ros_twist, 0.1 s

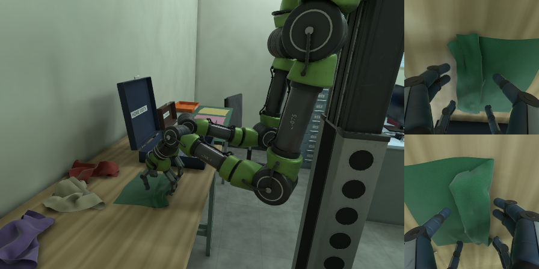R 509 -60 862, 1 13 -99, -100 0 -1, 78, tips 0 -48 145, 12 47 146, -12 46 147. L 502 49 864, 0 -12 -99, 100 0 0, 77, tips 0 48 145, 12 -47 147, -12 -47 147. Base. Camera 219 847 1356, 15 -94 -31, -98 -18 5

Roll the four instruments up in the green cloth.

right_twist: {linear: {x: 0.058, y: -0.012, z: 0.048}, angular: {x: -0.08, y: 0.01, z: 0.00}}
right_gripper: {position: 0.078}
right_thumb: {thumb_x: 0.000, thumb_y: 0.000, thumb_z: 0.000}
right_index: {index_x: 0.000, index_y: 0.000, index_z: 0.000}
right_middle: {middle_x: 0.000, middle_y: 0.000, middle_z: 0.000}
left_twist: {linear: {x: 0.066, y: 0.001, z: 0.053}, angular: {x: 0.08, y: -0.02, z: 0.00}}
left_gripper: {position: 0.078}
left_thumb: {thumb_x: 0.000, thumb_y: 0.000, thumb_z: 0.000}
left_index: {index_x: 0.000, index_y: 0.000, index_z: 0.000}
left_middle: {middle_x: 0.000, middle_y: 0.000, middle_z: 0.000}
cmd_vel: {linear: {x: 0.000, y: 0.000}, angular: {z: 0.00}}
